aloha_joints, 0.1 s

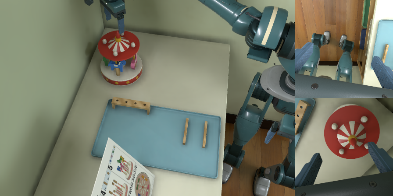R joints 72 116 -64 60 -88 102 -22, 98 -763 1096, -1 0 -100, -51 -86 0, 87. L joints 99 8 -86 102 -80 93 -85, 349 -47 1060, 0 0 -100, 0 -100 0, 110. Torso joints 422. Base. Camera 877 -272 1870, -53 -24 -82, -40 91 -1
[1.733, 0.142, -1.501, 1.788, -1.394, 1.626, -1.485, 1.00, 1.264, 2.017, -1.124, 1.055, -1.544, 1.788, -0.391, 0.79, 0.422, 0.000, 0.000, 0.000]

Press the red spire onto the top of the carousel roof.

[1.733, 0.142, -1.500, 1.788, -1.394, 1.626, -1.485, 1.00, 1.159, 2.011, -1.032, 1.050, -1.505, 1.804, -0.367, 0.91, 0.421, 0.000, 0.000, 0.000]
